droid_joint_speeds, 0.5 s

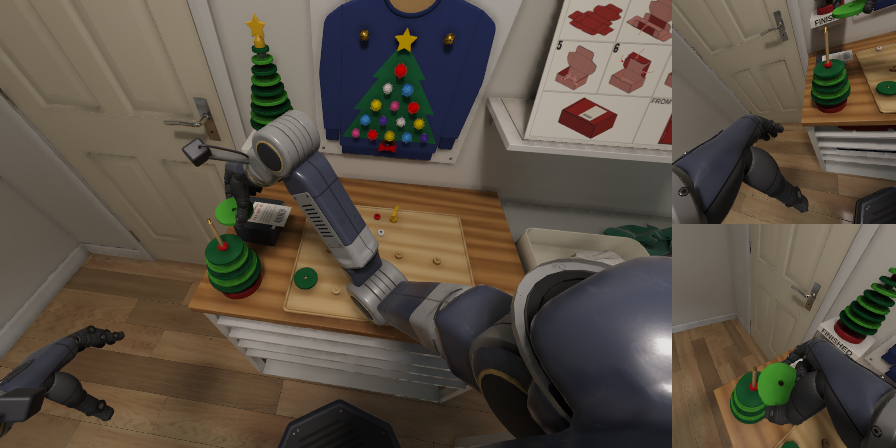R joints -8 46 -16 100 17 -101 37, 519 19 265, -4 39 -92, 100 9 0, 45, tips 15 5 125, 15 86 125, 6 44 63, -10 42 56, -22 42 51. L joints -63 -45 89 134 61 -81 14, 332 272 167, 0 -26 -97, -100 0 0, 96, tips 15 12 123, 21 -106 124, 4 -106 125, -13 -107 122, -28 -104 102. Torso joints 619. Base. Head -22 50. Camera 104 -28 656, 59 -24 -77, -37 -93 0

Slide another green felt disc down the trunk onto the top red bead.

[-0.19, 0.11, -0.06, -0.23, -0.10, 0.14, 0.15, 0.69, 0.000, 0.000, 0.000, 0.000, 0.000, 0.000, 0.000, 0.000, 0.000, 0.000, 0.000, 0.000, 0.000, 0.000, 0.000, 0.00, 0.00, 0.00, 0.00, 0.00, 0.00, 0.00, 0.00, 0.000, 0.000, 0.000, 0.000, 0.000, 0.000, 0.000, 0.000, 0.000, 0.000, 0.000, 0.000, 0.000, 0.000, 0.000, 0.000, 0.000, 0.000, 0.000, 0.00, 0.00]
